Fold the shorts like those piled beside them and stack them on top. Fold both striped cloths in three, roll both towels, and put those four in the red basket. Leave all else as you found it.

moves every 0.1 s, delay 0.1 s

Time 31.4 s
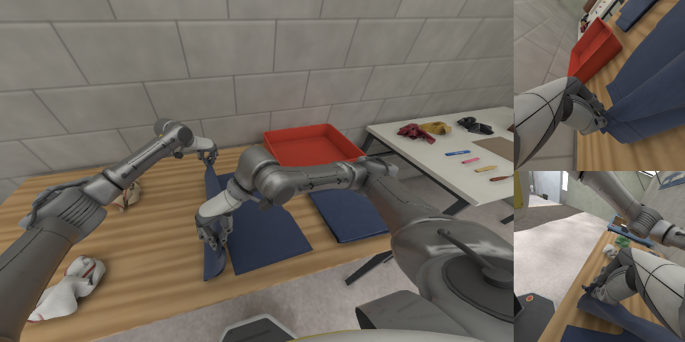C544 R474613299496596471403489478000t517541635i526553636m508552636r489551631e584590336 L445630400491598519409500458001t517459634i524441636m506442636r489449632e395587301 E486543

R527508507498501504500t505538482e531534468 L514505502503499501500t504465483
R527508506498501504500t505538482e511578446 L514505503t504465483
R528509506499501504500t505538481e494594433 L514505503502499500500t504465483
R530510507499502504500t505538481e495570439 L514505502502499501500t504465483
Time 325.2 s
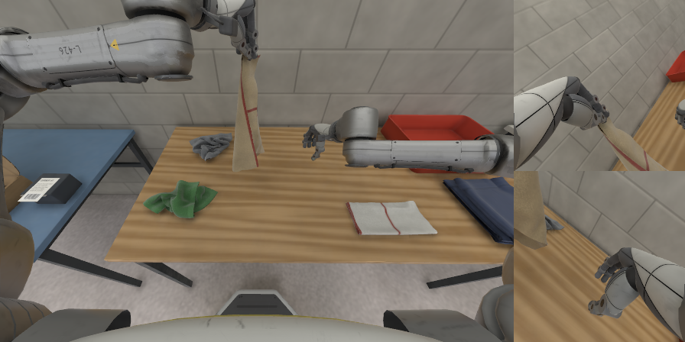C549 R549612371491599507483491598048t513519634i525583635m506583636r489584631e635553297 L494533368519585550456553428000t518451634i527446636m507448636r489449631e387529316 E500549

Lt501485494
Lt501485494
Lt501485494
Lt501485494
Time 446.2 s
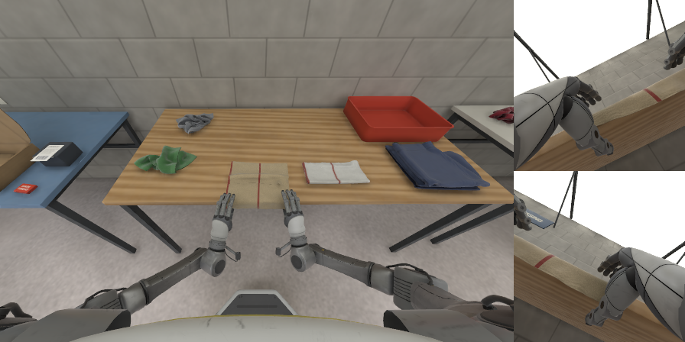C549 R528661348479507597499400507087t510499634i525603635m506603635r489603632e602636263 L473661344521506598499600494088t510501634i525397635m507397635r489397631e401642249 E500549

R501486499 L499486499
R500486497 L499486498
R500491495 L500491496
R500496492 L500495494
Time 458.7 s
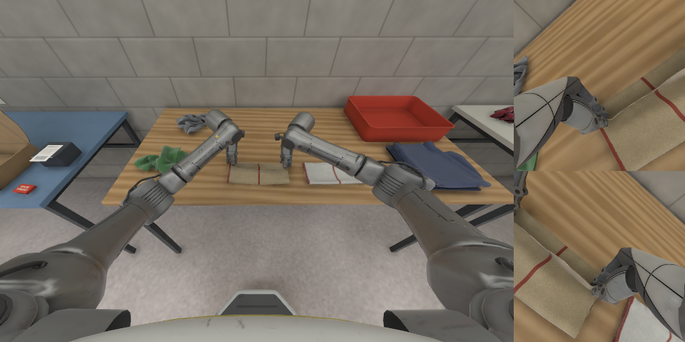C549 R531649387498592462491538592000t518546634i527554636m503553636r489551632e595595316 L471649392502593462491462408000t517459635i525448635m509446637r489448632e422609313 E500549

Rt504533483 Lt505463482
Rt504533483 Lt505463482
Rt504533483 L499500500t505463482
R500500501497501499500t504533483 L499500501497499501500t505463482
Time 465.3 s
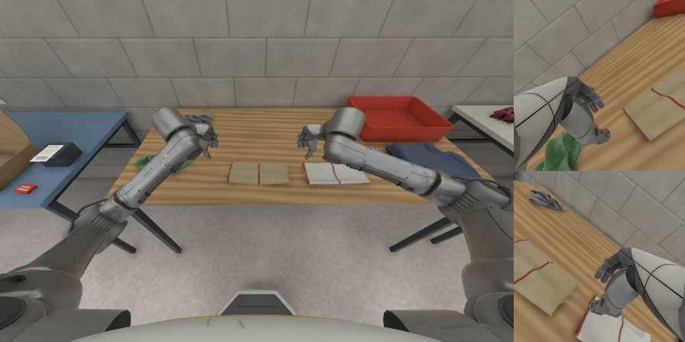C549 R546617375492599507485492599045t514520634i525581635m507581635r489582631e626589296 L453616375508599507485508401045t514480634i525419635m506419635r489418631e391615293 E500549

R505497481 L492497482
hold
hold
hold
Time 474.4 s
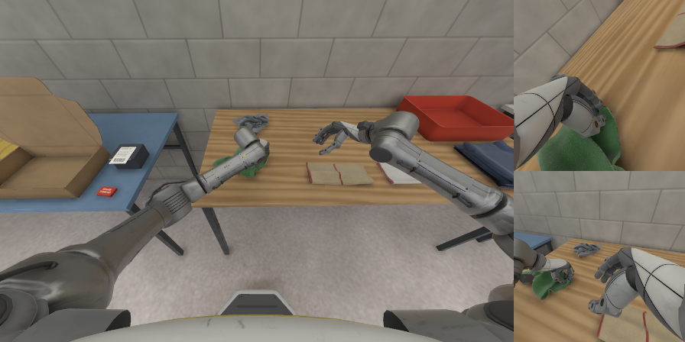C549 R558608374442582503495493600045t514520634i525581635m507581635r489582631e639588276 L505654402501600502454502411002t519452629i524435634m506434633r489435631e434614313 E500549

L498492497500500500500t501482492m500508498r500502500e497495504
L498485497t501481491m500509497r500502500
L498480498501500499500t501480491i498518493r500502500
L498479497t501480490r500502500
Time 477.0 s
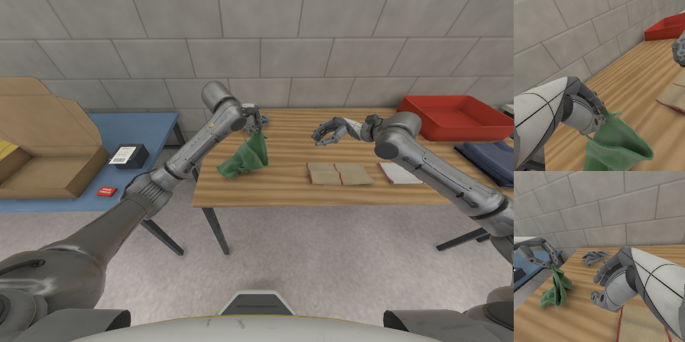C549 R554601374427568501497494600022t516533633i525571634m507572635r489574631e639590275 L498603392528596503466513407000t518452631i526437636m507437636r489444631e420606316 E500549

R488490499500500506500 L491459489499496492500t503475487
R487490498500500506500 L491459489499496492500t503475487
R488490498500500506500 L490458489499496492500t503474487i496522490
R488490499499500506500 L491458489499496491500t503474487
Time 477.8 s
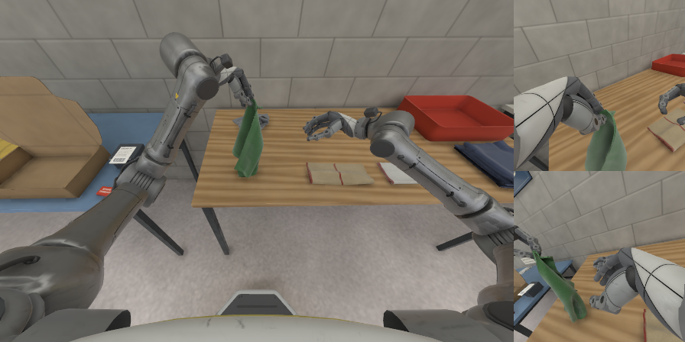C549 R544593374416554500497495600030t515528634i525574635m507574635r489574631e635595277 L492569384549587506481517403000t518452632i521436636m507438636r489445631e418599320 E500549

R488490498500500505500 L491460489499496492500t503474486
R487491497500500505500 L492462490499497493500t503474486
R487492497499500505500 L493464491500498493500t503474486
R487493496499500505500 L494465492500498493500t503474486
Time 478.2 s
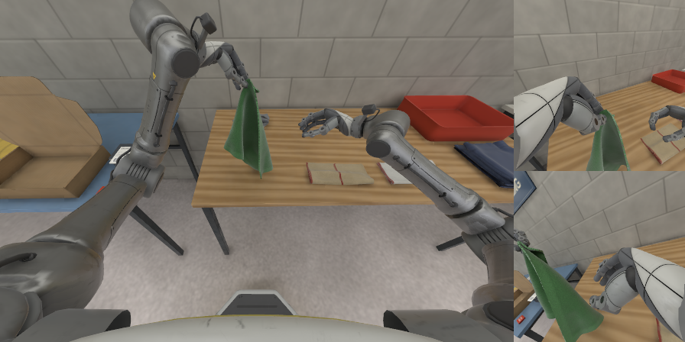C549 R539590374412548500498495600030t515528634i525574635m507574635r489574631e633598279 L489553380558581508488518402000t518452632i520436636m507439636r489445631e419593323 E500549

R487493496500500505500 L493465491500497493500t503474486
R488493496500500505500 L493464491500498494500t503474486
R488492496500500505500 L494465491500498494500t503474486e489477506
R487492496499500505500 L494465491499498494500t503474486e485476505
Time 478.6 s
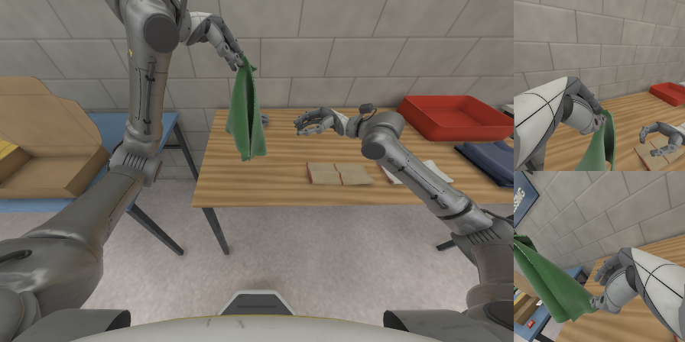C549 R534587373409542500498496600030t515528634i525574635m507574635r489574631e630601280 L487538377565576510493519402000t518452632i520436636m507439636r489445631e420586326 E500549

R487493497499500505500 L493465491499497493500t503474487
R487493497500500505500 L492465491500497493500t503474487
R490494497500500504500 L495471493500498494500t503474487e493483503
L497484496t503474487
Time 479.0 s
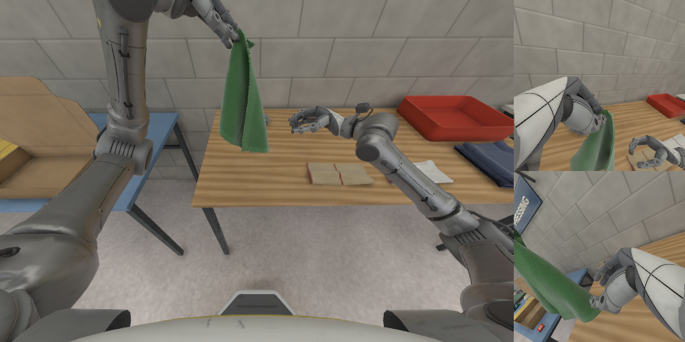C549 R529584372406535499498497600030t515528634i525574635m507574635r489574631e627605281 L485524374571569512498518402000t518452632i520436636m507439636r489445631e417577329 E500549

L498495498t503474487
R499499499 Lt503474487
Lt503474487
Lt503474487
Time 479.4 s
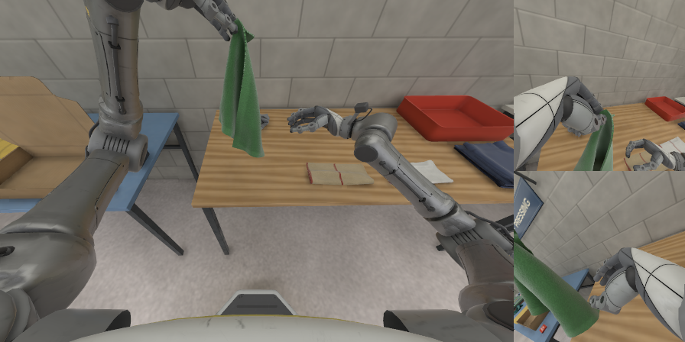C549 R529584372406534499498497600030t515528634i525574635m507574635r489574631e626606282 L485522374572568512499518402000t518452632i520436636m507439636r489445631e414574329 E500549

Lt503474486
L499499498t503474486
Lt503474487
Lt503474487
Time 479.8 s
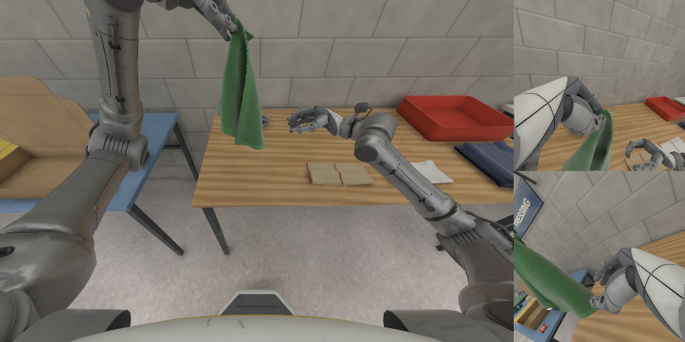C549 R529584371406534499498497600030t515528634i525574635m507574635r489574631e626606282 L485522373572568512499518402000t518452632i520436636m507439636r489445631e414574329 E500549

Lt503474487
Lt503474487
Lt503474486
L499499498t503474486
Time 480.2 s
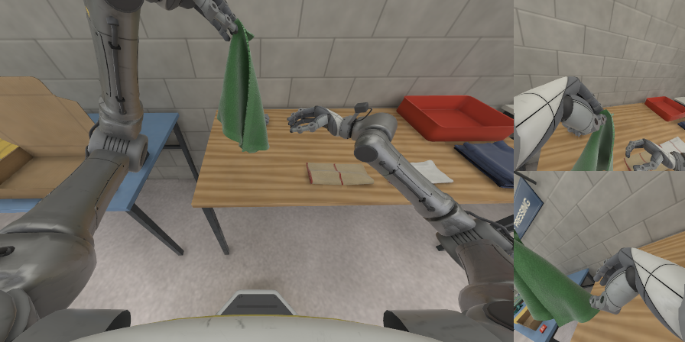C549 R529584371406534499498497600030t515528634i525574635m507574635r489574631e626606282 L485522373572568512499518402000t518452632i520436636m507439636r489445631e414574329 E500549

Lt503474487
Lt503474487
Lt503474487
Lt503474487
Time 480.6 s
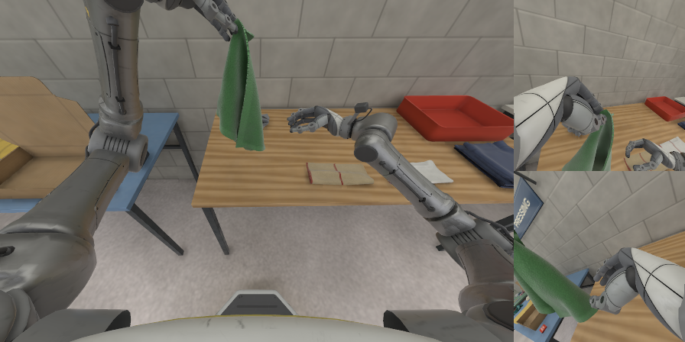C549 R529584371406534499498497600030t515528634i525574635m507574635r489574631e626606282 L485522373572568512499518402000t518452632i520436636m507439636r489445631e414574329 E500549

Lt503474486
Lt503474486
Lt503474487
Lt503474487
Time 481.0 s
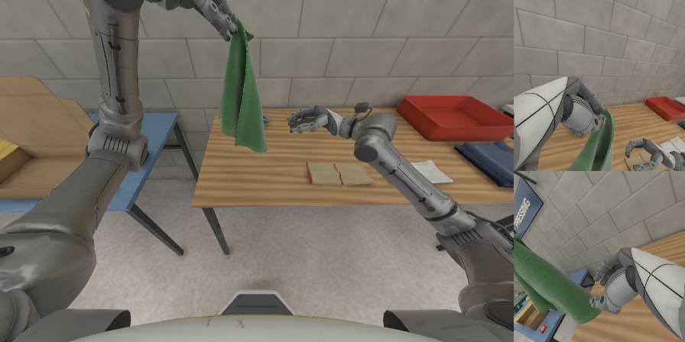C549 R529584371406534499498497600030t515528634i525574635m507574635r489574631e626606282 L485522373572568512499518402000t518452632i520436636m507439636r489445631e414574329 E500549

Lt503474487
Lt503474487
Lt503474486
Lt503474486
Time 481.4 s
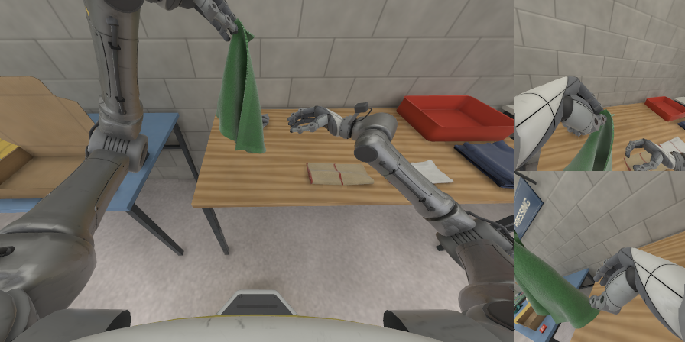C549 R529584371406534499498497600030t515528634i525574635m507574635r489574631e626606282 L485522373572568512499518402000t518452632i520436636m507439636r489445631e414574329 E500549

Lt503474487
Lt503474487
Lt503474487
Lt503474487
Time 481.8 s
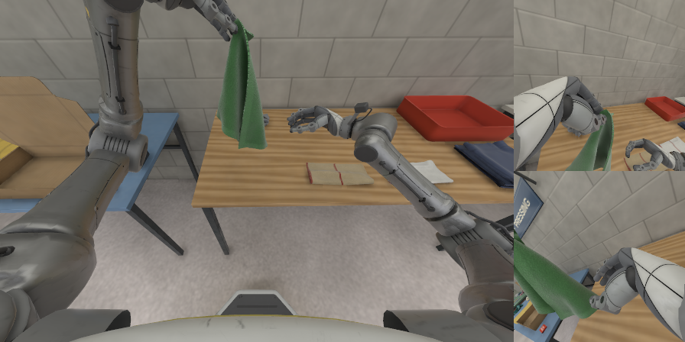C549 R529584371406534499498497600030t515528634i525574635m507574635r489574631e626606282 L485522373572568512499518402000t518452632i520436636m507439636r489445631e414574329 E500549

Lt503474486
Lt503474486
Lt503474487
Lt503474487
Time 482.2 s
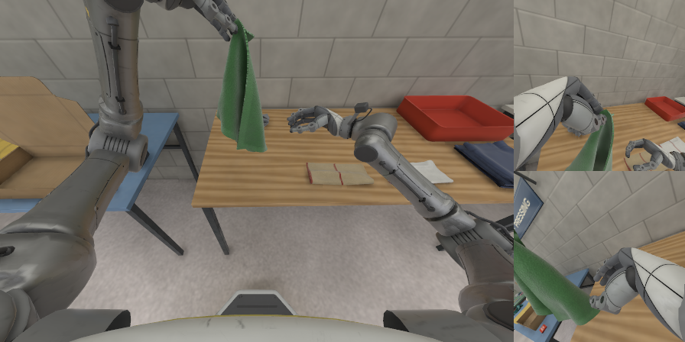C549 R529584371406534499498497600030t515528634i525574635m507574635r489574631e626606282 L485522373572568512499518402000t518452632i520436636m507439636r489445631e414574329 E500549

Lt503474487
Lt503474487
Lt503474486
Lt503474486
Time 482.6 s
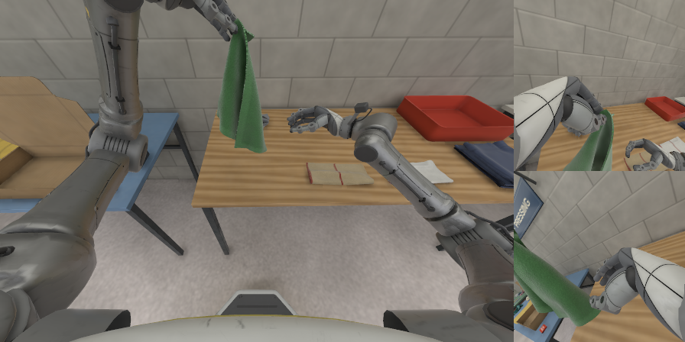C549 R529584371406534499498497600030t515528634i525574635m507574635r489574631e626606282 L485522373572568512499518402000t518452632i520436636m507439636r489445631e414574329 E500549

Lt503474487
Lt503474487
Lt503474487
Lt503474487
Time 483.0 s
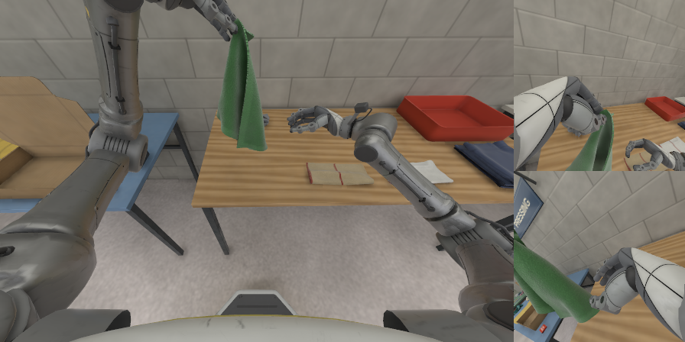C549 R529584371406534499498497600030t515528634i525574635m507574635r489574631e626606282 L485522373572568512499518402000t518452632i520436636m507439636r489445631e414574329 E500549

Lt503474486
Lt503474486
Lt503474487
Lt503474487
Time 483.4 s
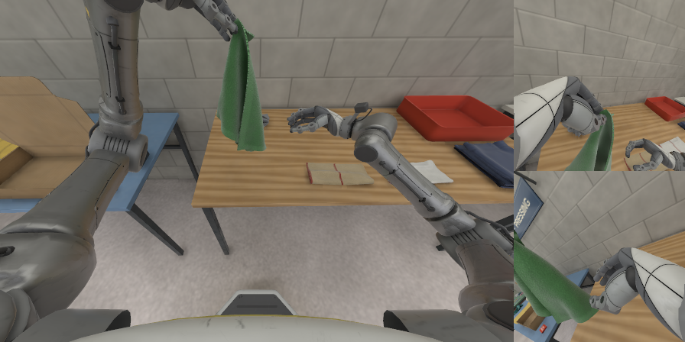C549 R529584371406534499498497600030t515528634i525574635m507574635r489574631e626606282 L485522373572568512499518402000t518452632i520436636m507439636r489445631e414574329 E500549

Lt503474487
Lt503474487
Lt503474486
Lt503474486
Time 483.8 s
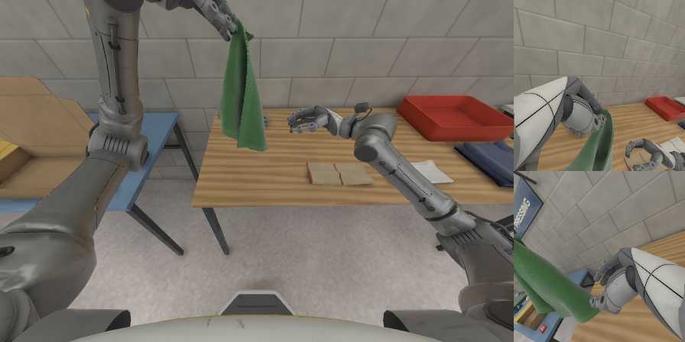C549 R529584371406534499498497600030t515528634i525574635m507574635r489574631e626606282 L485522373572568512499518402000t518452632i520436636m507439636r489445631e414574329 E500549

Lt503474487
Lt503474487
Lt503474487
Lt503474487
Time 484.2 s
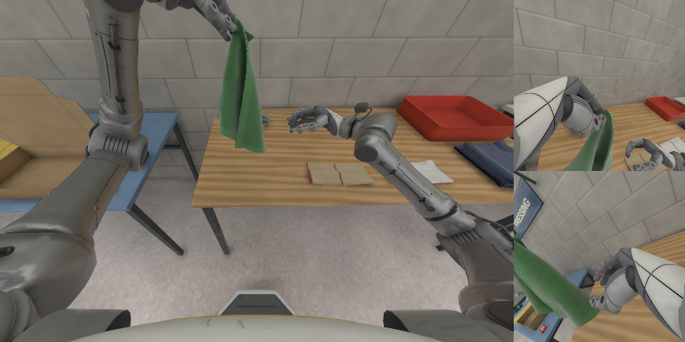C549 R529584371406534499498497600030t515528634i525574635m507574635r489574631e626606282 L485522373572568512499518402000t518452632i520436636m507439636r489445631e414574329 E500549

Lt503474486
Lt503474486
Lt503474487
Lt503474487
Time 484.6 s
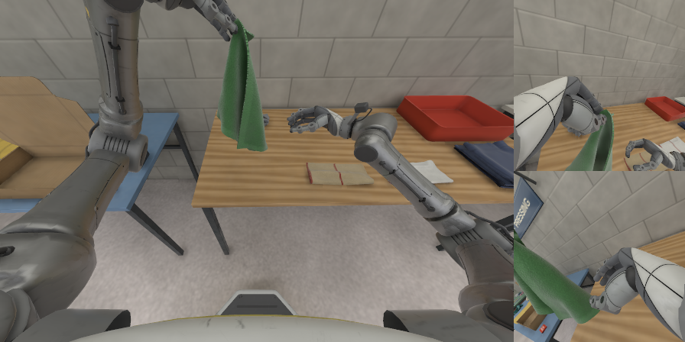C549 R529584371406534499498497600030t515528634i525574635m507574635r489574631e626606282 L485522373572568512499518402000t518452632i520436636m507439636r489445631e414574329 E500549

Lt503474487
Lt503474487
Lt503474486
Lt503474486
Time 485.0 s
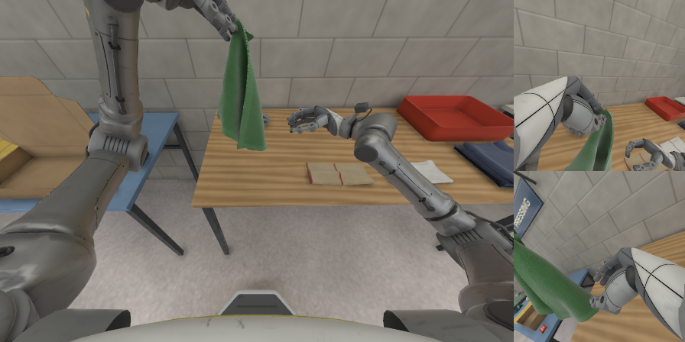C549 R529584371406534499498497600030t515528634i525574635m507574635r489574631e626606282 L485522373572568512499518402000t518452632i520436636m507439636r489445631e414574329 E500549

Lt503474487
Lt503474487
Lt503474487
Lt503474487
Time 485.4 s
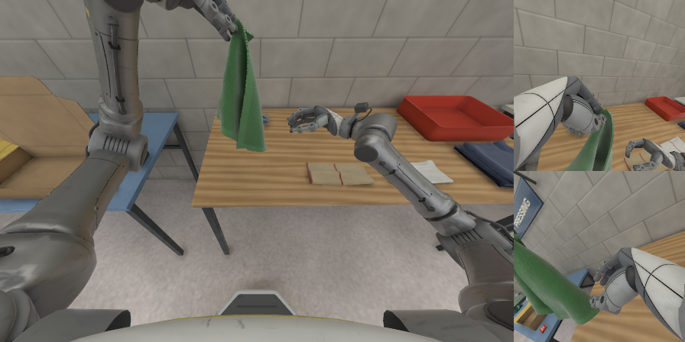C549 R529584371406534499498497600030t515528634i525574635m507574635r489574631e626606282 L485522373572568512499518402000t518452632i520436636m507439636r489445631e414574329 E500549

Lt503474486
Lt503474486
Lt503474487
Lt503474487
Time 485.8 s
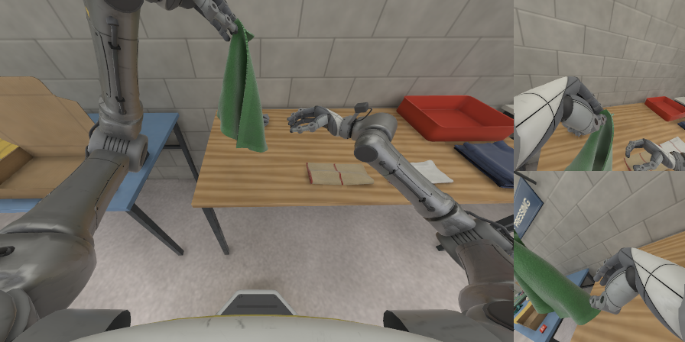C549 R529584371406534499498497600030t515528634i525574635m507574635r489574631e626606282 L485522373572568512499518402000t518452632i520436636m507439636r489445631e414574329 E500549

Lt503474487
Lt503474487
Lt503474486
Lt503474486
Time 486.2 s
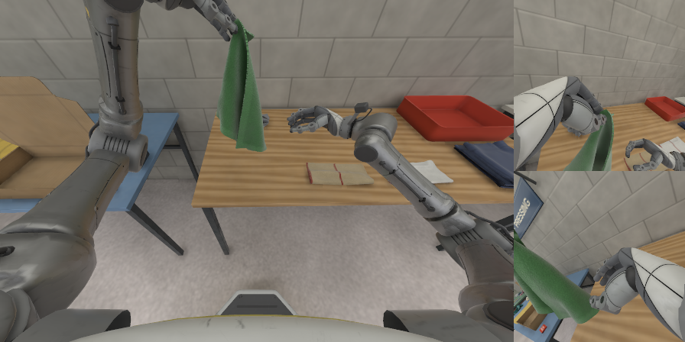C549 R529584371406534499498497600030t515528634i525574635m507574635r489574631e626606282 L485522373572568512499518402000t518452632i520436636m507439636r489445631e414574329 E500549

Lt503474487
Lt503474487
Lt503474487
Lt503474487
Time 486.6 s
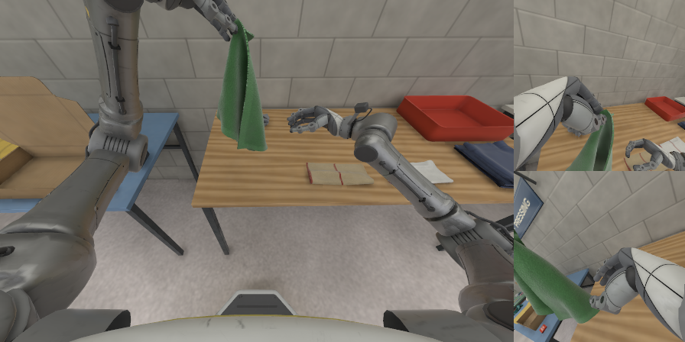C549 R529584371406534499498497600030t515528634i525574635m507574635r489574631e626606282 L485522373572568512499518402000t518452632i520436636m507439636r489445631e414574329 E500549

Lt503474486
Lt503474486
Lt503474487
Lt503474487
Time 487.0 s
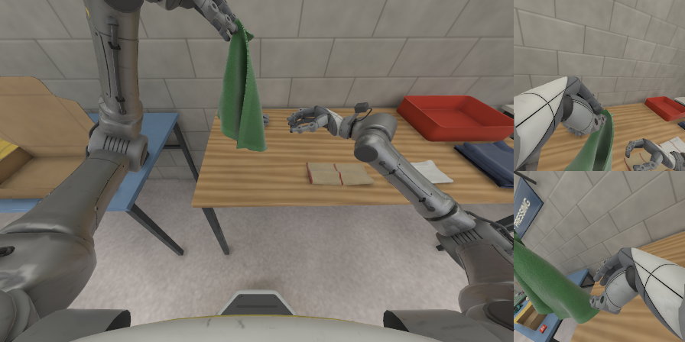C549 R529584371406534499498497600030t515528634i525574635m507574635r489574631e626606282 L485522373572568512499518402000t518452632i520436636m507439636r489445631e414574329 E500549

Lt503474487
Lt503474487
Lt503474486
Lt503474486
Lt503474487
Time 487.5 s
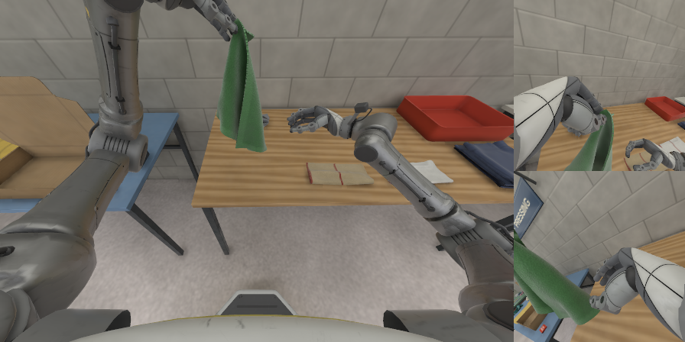C549 R529584371406534499498497600030t515528634i525574635m507574635r489574631e626606282 L485522373572568512499518402000t518452632i520436636m507439636r489445631e414574329 E500549

Lt503474487
Lt503474487
Lt503474487
Lt503474486
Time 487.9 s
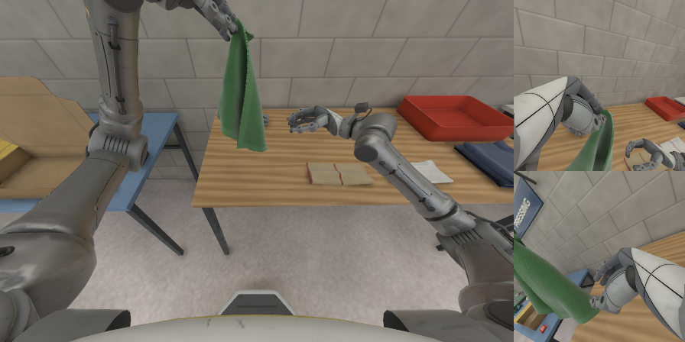C549 R529584371406534499498497600030t515528634i525574635m507574635r489574631e626606282 L485522373572568512499518402000t518452632i520436636m507439636r489445631e414574329 E500549

Lt503474486
Lt503474487
Lt503474487
Lt503474487
L499500499500502501500t503474487
R500499499 L499501500501507504500t503474486
R500500500 L499501501501512506500t503474486
R501501501 L500501501501514507500t503474486
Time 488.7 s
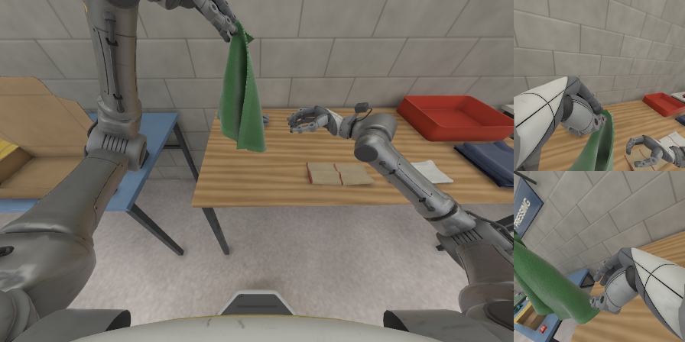C549 R529584372406534499498497600030t515528634i525574635m507574635r489574631e626606282 L485523374570571507492519402000t518452632i520436636m507439636r489445631e414573329 E500549

R501501501 L500501502501515508500t503474486
L500502502501515508500t503474486
R500500500 L500502502501515508500t503473486
R500501500 L500502501502515507500t503473486
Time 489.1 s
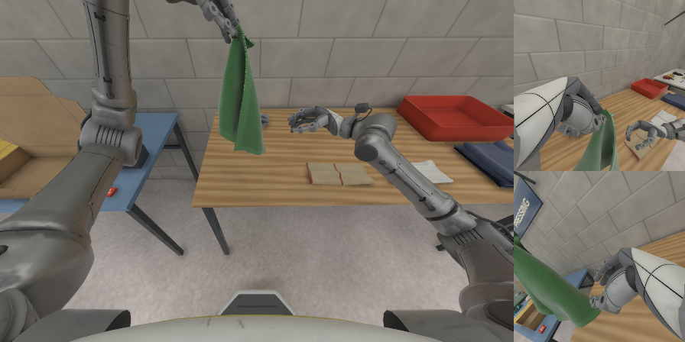C549 R529584372406534499498497600030t515528634i525574635m507574635r489574631e626606282 L485524374562578494469517407000t518453632i520436636m507439636r489445631e413569329 E500549

R501501500 L500501501502515507500t503473486
R501501500500499500500 L500502501501515508500t503473486e497481502
R501500500 L501501501501515508500t503473486e493477501
R501500500 L500502501501514507500t503473486
